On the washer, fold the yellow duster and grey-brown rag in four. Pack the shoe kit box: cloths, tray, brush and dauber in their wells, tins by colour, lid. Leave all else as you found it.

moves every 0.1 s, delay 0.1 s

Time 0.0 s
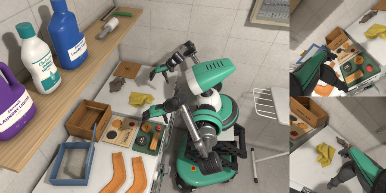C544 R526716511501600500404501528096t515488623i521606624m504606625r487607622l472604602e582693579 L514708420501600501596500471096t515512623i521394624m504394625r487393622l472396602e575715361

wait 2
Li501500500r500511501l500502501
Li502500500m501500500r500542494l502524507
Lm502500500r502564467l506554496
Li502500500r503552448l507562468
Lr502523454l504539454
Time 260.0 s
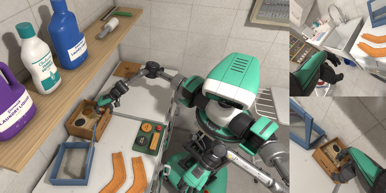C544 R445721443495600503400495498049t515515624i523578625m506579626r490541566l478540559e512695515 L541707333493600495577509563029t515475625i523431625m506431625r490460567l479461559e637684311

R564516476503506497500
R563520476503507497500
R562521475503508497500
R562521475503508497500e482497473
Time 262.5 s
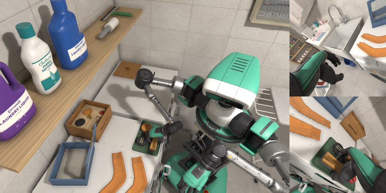C544 R516755417504599515404500527049t515515624i523578625m506579626r490541566l478540559e498680473 L541708333493600495577509563029t515475625i523431625m506431625r490460567l479461559e637683311

R500501501
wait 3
Rt500504500i500497500m500497500
Rt500506500i500495500m500495500
Rt500506500m500495500
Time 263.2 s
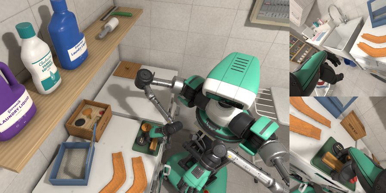C544 R516755417504599515404500527048t515516624i523578625m506579626r490541566l478540559e498680473 L541708333493600495577509563029t515475625i523431625m506431625r490460567l479461559e637683311

Rt500505500i500495500m500495500
Rt500504500i500495500m500495500
Rt500504500i500495500m500495500
Rt500499500i501500500m500494500
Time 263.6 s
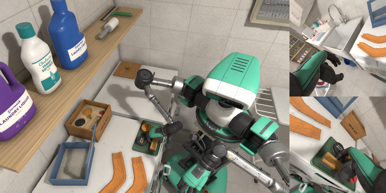C544 R516755417504599515404500527035t515522624i523572625m506572626r490541566l478540559e498680473 L541707333493600495577509563029t515475625i523431625m506431625r490460567l479461559e637683311

Rt500503499i500499499m500498499
Rt501509498i500496499m500497498r500500498l501500499
Rt501516497i499493499m500496498r500500497l501500497
Rt501515497m500494498
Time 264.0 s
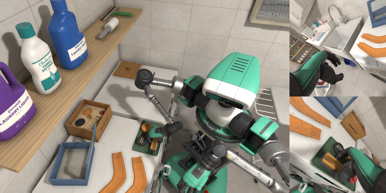C544 R516755417504599515404500527033t515522624i524570625m506570625r490541566l479540559e498680473 L541707333493600495577509563029t515475625i523431625m506431625r490460567l479461559e637683311

Ri499493499m500493498r500500497
Rt501514497i499492498r500500497l500500498
Rl500500498
Rr500500497l500500498
Rl500501498
R500497500r500501497l500501498
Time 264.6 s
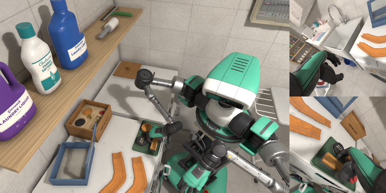C544 R516755417504599515404500527031t515524624i524570625m507570625r490540560l479540555e498680473 L541707333493600495577509563029t515475625i523431625m506431625r490460567l479461559e637683311

R500492500e502492502
R496482501r500501498l500501498e506481506
R490471503500499500500e508479516
R479461505e508484530
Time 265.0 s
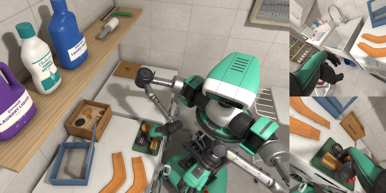C544 R515752418504599515404500527031t515523624i524570625m507570625r490541558l478541552e499677474 L541707333493600495577509563029t515475625i523431625m506431625r490460567l479461559e637683311

R468455508r499501499
R458456511
R450464514
R443474515
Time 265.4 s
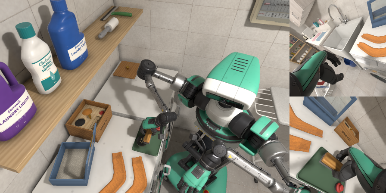C544 R504736420505599515404500527031t515523624i524570625m507570625r490542556l478542551e503673487 L541707333493600495578509563029t515475625i523431625m506431625r490460567l479461559e637683311

R438483516500501501500e507508526
R436488517
R435489517
R434490517501501501500
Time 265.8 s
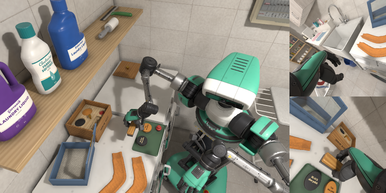C544 R480728427505599515404501527031t515524624i524570625m507570625r490542556l478542551e506676498 L541708333493600495577509563029t515475625i523431625m506431625r490460567l479461559e637683311

R434491517
R435493517
R436495516
R437498515
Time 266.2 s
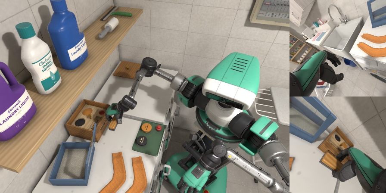C544 R454724434506599515404501528031t515523624i524570625m507570625r490542556l478542551e506679500 L541707333493600495577509563029t515475625i523431625m506431625r490460567l479461559e637683311

R439501515
R447507513e494499484
R458515509
R473522505
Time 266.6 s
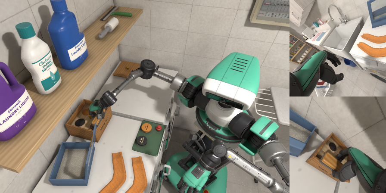C544 R430724440506599515404501528031t515523624i524570625m507570625r490542556l478542551e503679495 L541708333493600495577509563029t515475625i523431625m506431625r490460567l479461559e637683311

R487526502
R496523500
R500516499
R501508499
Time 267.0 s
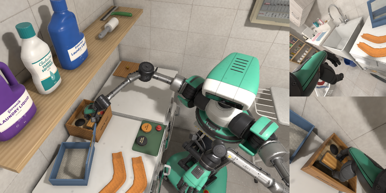C544 R423734441505599515404500528031t515523624i524570625m507570625r490542556l478542551e502682492 L541707333493600495577509563029t515475625i523431625m506431625r490460567l479461559e637684311

hold
hold
R500500500
hold
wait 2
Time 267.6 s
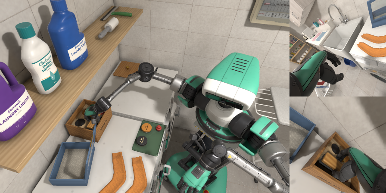C544 R423736441504599515404500528031t515523624i524570625m507570625r490542556l478542551e501682492 L541708333493600495577509563029t515475625i523431625m506431625r490460567l479461559e637684311

R500500501
R500502502
R500505503
R500507502500501500500
R500508501
R500508500
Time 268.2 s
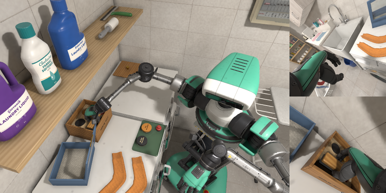C544 R423738442504599515404500529031t515524624i524570625m507570625r490542556l478542551e501683492 L541707333493600495577509563029t515475625i523431625m506431625r490460567l479461559e637684311

R501507500
R501505500
R502503500
hold
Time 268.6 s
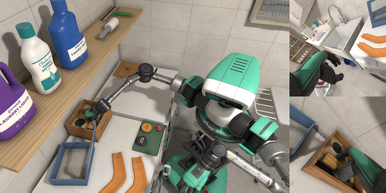C544 R422740442505599515404500529031t515524624i524570625m507570625r490542556l478542551e501684492 L541708333493600495578509563029t515475625i523431625m506431625r490460567l479461559e637684311

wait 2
Rt501507499i500496499m500496499
R501500500t500499500i500499500m500499500
R500499500i500501500m500501500
Rt500498500i500502500m500502500
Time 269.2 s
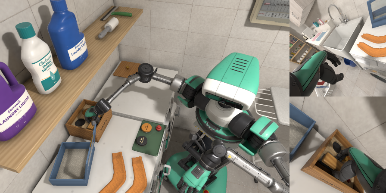C544 R422740442505599515404500529033t515523625i524571625m507571626r490542556l478542551e501684492 L541708333493600495577509563029t515475625i523431625m506431625r490460567l479461559e637684311

R500498500t500498500i500502500m500502500
Rt500497500i500503500m500503500
Rt500496500
Rt500496500i500501500
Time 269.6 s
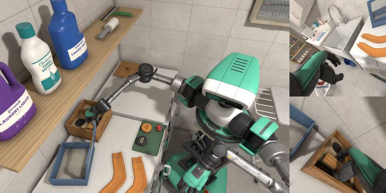C544 R422740443505599515404500529037t515522625i524574625m507574626r490542556l478542551e501684492 L541707333493600495577509563029t515475625i523431625m506431625r490460567l479461559e637684311

Rt500495500
hold
Rt499495500
R501495499t499498500i500498500m500498500
R501488499
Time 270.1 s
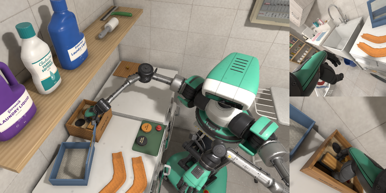C544 R422740443505599515404500529039t515521624i524574625m507575626r490542556l478542551e501684492 L541708333493600495577509563029t515475625i523431625m506431625r490460567l479461559e637684311

R499476500e502491499
R498464501e503486498
R500459501499496500500t500501500r500499504l500499503
R505462499499490500500t500502500
